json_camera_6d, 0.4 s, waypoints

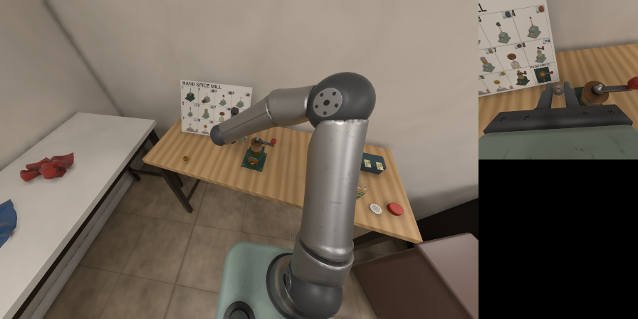R -1 -136 761, 27 -23 93, 94 26 -21, 23. Base. Head 9 51. Camera 695, 0 -63 -78
{"arm": {"position": [-0.001, -0.136, 0.761], "rotation": [0.197, -0.938, -0.286, 0.942, 0.262, -0.212], "gripper": 0.023}, "base": [0.000, 0.000, 0.000], "head": [0.152, 0.896]}

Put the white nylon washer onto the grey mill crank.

{"arm": {"position": [0.071, -0.126, 0.741], "rotation": [0.220, -0.934, -0.283, 0.928, 0.290, -0.234], "gripper": 0.000}, "base": [0.000, 0.000, 0.000], "head": [0.152, 0.895]}
